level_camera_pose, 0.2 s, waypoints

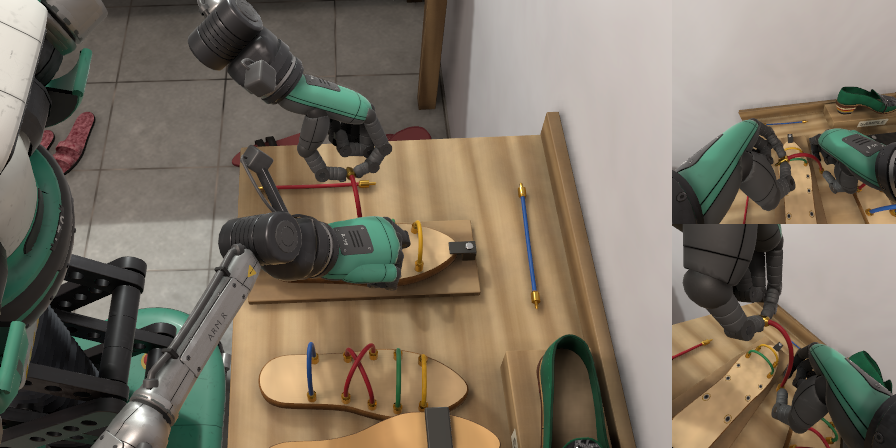R 9 838 475, 4 99 16, 96 -9 28, 7, tips 17 31 107, 18 64 108, 6 44 74, -10 40 67, -21 39 60. L -5 762 545, 14 87 -48, -96 0 -27, 1, tips 18 -34 106, 19 -56 107, 6 -44 65, -10 -42 57, -22 -41 52. Base. Camera 1813, -3 84 54, 100 3 0
R502710369504599516596491528007t500500500i500500500m500500500r500500500l500500500 L499691386514587452404500473001t500500500i500500500m500500500r500500500l500500500 B500500500

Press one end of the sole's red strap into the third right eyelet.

R502710369504599516596491528001t501504500i501495500 L499691386514587452404500473000t500497499i501504498l501501501
